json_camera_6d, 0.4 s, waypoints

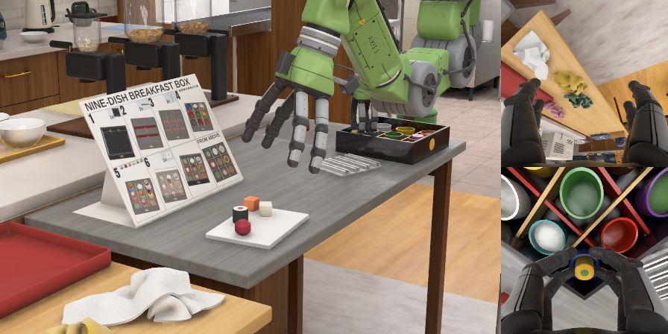R 327 -108 2417, 0 96 28, 16 28 -95, 16, tips 18 -18 145, 18 15 144, -18 22 146, -18 -23 146. L 43 -27 1222, -34 94 11, 43 25 -87, 126, tips 18 74 147, 18 -74 147, -18 -74 147, -18 74 147. Base. Camera 642, 0 -96 -28
{"right": {"position": [0.327, -0.108, 2.417], "rotation": [0.987, -0.049, 0.150, 0.158, 0.279, -0.947], "gripper": 0.016, "thumb": [0.018, -0.018, 0.145], "index": [0.018, 0.015, 0.144], "middle": [-0.018, 0.022, 0.146], "ring": [-0.018, -0.023, 0.146]}, "left": {"position": [0.043, -0.027, 1.222], "rotation": [0.837, 0.244, 0.489, 0.432, 0.254, -0.865], "gripper": 0.126, "thumb": [0.018, 0.074, 0.147], "index": [0.018, -0.074, 0.147], "middle": [-0.018, -0.074, 0.147], "ring": [-0.018, 0.074, 0.147]}, "base": [0.000, 0.000, 0.000]}

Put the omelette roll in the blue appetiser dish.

{"right": {"position": [0.327, -0.108, 2.417], "rotation": [0.987, -0.048, 0.150, 0.158, 0.276, -0.948], "gripper": 0.052, "thumb": [0.018, -0.034, 0.146], "index": [0.018, 0.035, 0.146], "middle": [-0.018, 0.035, 0.147], "ring": [-0.018, -0.035, 0.147]}, "left": {"position": [0.043, -0.027, 1.222], "rotation": [0.844, 0.244, 0.477, 0.419, 0.256, -0.871], "gripper": 0.126, "thumb": [0.018, 0.074, 0.147], "index": [0.018, -0.074, 0.147], "middle": [-0.018, -0.074, 0.147], "ring": [-0.018, 0.074, 0.147]}, "base": [0.000, 0.000, 0.000]}
